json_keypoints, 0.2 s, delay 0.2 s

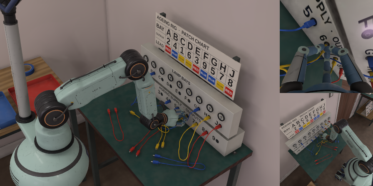R 643 -72 833, 91 5 -41, 25 -85 46, 2, tips 0 -14 145, 1 0 143, -9 8 145. Base. Camera -317 -1074 2090, 44 64 -63, 82 -57 0
{"arm": {"points": [533.5, -78.1, 881.8, 640.2, -62.8, 827.8, 645.7, -81.6, 838.0], "thumb": [0.0, -14.0, 145.5], "index": [1.0, 0.0, 142.5], "middle": [-9.3, 8.0, 145.3]}, "base": [0.0, 0.0, 0.000]}

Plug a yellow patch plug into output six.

{"arm": {"points": [540.7, -78.4, 880.7, 647.6, -64.0, 827.1, 652.7, -81.0, 836.4], "thumb": [0.0, 1.0, 137.5], "index": [-13.2, -7.1, 132.4], "middle": [8.6, -5.2, 132.4]}, "base": [0.1, 0.0, 0.000]}
